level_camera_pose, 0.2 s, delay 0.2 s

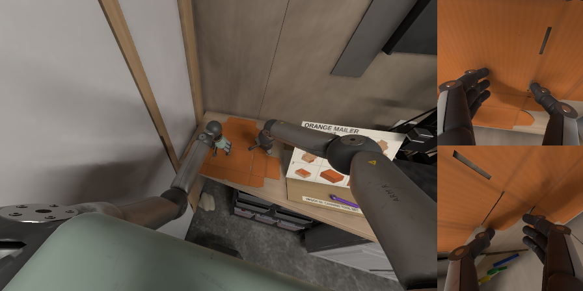R 276 685 574, 23 85 47, -46 -33 82, 49, tips 0 -37 146, 23 30 147, 0 30 147, -23 30 147. L 12 692 555, 14 96 25, -96 7 28, 72, tips 0 46 145, 23 -44 146, 0 -44 147, -23 -44 147. Base. Camera 716, 0 76 64, 100 0 0
R569671393523585547454467582049t500500500i500500500m500500500r500500500 L503673389514596525404507528072t500500500i500500500m500500500r500500500 B500500500

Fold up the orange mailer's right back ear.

R568670393497584554452451573035t500505500m500501500r500501500 L503677388515596524404508529073t500500501i500500502
